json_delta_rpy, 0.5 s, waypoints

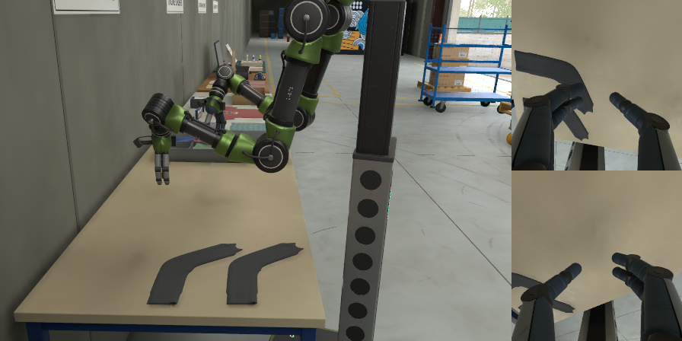R 521 -186 1093, 2 7 -100, -19 -98 -7, 44, tips 0 -31 146, 12 30 147, -12 30 146. L 505 259 1062, -1 3 -100, 41 -91 -3, 36, tips 0 27 146, 12 -26 146, -12 -27 146. Base. Camera -181 1474 1556, 28 -90 -32, -95 -31 2

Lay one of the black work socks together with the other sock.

{"right": {"position": {"x": 0.2, "y": -2.4, "z": -0.4}, "rotation": {"roll": 0.1, "pitch": 0.0, "yaw": 0.0}, "thumb": {"thumb_x": 0.0, "thumb_y": -0.5, "thumb_z": -0.1}, "index": {"index_x": 0.0, "index_y": 0.1, "index_z": -0.1}, "middle": {"middle_x": 0.0, "middle_y": 0.5, "middle_z": -0.1}}, "left": {"position": {"x": 0.2, "y": -2.4, "z": 0.7}, "rotation": {"roll": 0.1, "pitch": 0.0, "yaw": 0.0}, "thumb": {"thumb_x": 0.0, "thumb_y": -0.2, "thumb_z": 0.0}, "index": {"index_x": 0.0, "index_y": 0.1, "index_z": 0.1}, "middle": {"middle_x": 0.0, "middle_y": 0.8, "middle_z": 0.2}}, "base": {"forward": -1.1, "left": 10.2, "turn_left": -0.3}}
